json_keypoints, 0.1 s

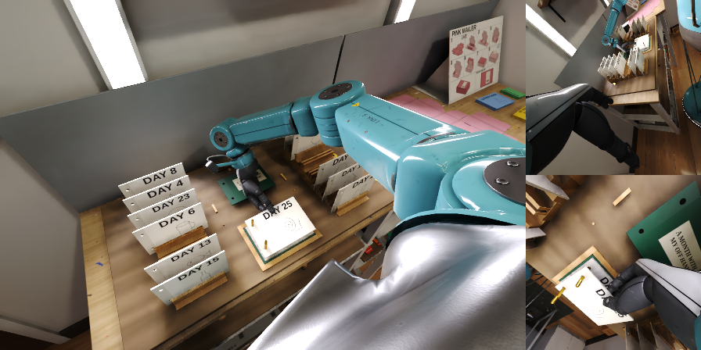R 367 -308 865, -96 0 -26, 26 -13 -96, 1, tips 16 40 124, 22 56 125, 3 56 125. L 361 330 1055, 0 0 -100, -49 87 0, 96, tips 15 12 123, 21 -106 124, 4 -106 125. Base. Head -42 48. Camera 118 -53 1389, 50 -45 -74, -67 -74 0
{"right": {"points": [483.1, -307.9, 896.4, 364.6, -306.3, 874.8, 370.1, -309.0, 854.5], "thumb": [15.9, 39.8, 123.8], "index": [21.7, 56.1, 125.0], "middle": [3.0, 55.8, 125.0]}, "left": {"points": [361.2, 330.2, 1175.1, 332.8, 380.6, 1055.1, 390.0, 279.7, 1055.2], "thumb": [15.2, 12.0, 123.1], "index": [21.2, -105.7, 124.2], "middle": [4.1, -106.2, 125.3]}, "base": [0.0, 0.0, 0.000], "head": [-0.738, 0.831]}

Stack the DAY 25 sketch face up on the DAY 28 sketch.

{"right": {"points": [475.2, -305.8, 910.1, 361.2, -305.6, 870.9, 371.0, -308.9, 849.5], "thumb": [15.9, 39.7, 123.3], "index": [21.7, 59.1, 125.0], "middle": [3.0, 57.8, 124.0]}, "left": {"points": [361.0, 330.2, 1175.2, 332.6, 380.7, 1055.2, 389.8, 279.8, 1055.2]}}
